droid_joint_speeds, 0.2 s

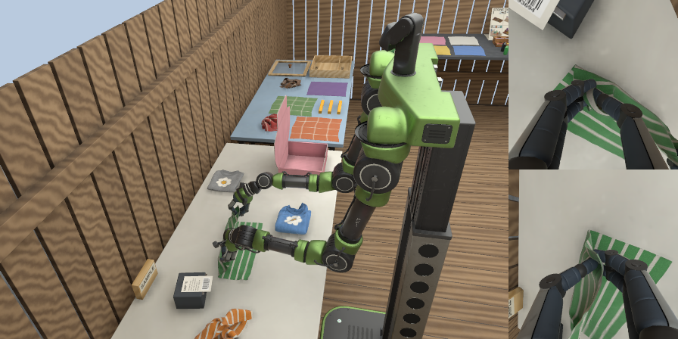R joints -1 9 79 30 -32 134, 664 -180 84, 39 0 -92, -83 -44 -35, 0, tips 0 -2 141, 12 5 144, -12 6 145. L joints -9 8 82 35 -41 117, 635 98 84, 39 0 -92, 60 -76 25, 0, tips 0 -1 143, 12 -4 147, -12 -3 147. Torso joints 736. Base. Camera 152 1161 1299, 24 -79 -56, -97 -24 -7

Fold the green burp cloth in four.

[-0.01, -0.25, 0.15, 0.08, 0.19, -0.12, 1.00, 0.000, 0.000, 0.000, 0.000, 0.000, 0.000, 0.000, 0.000, 0.000, -0.06, -0.27, 0.16, 0.05, 0.28, -0.03, 1.00, 0.000, 0.000, 0.000, 0.000, 0.000, 0.000, 0.000, 0.000, 0.000, 0.000, 0.000, 0.000, 0.00]
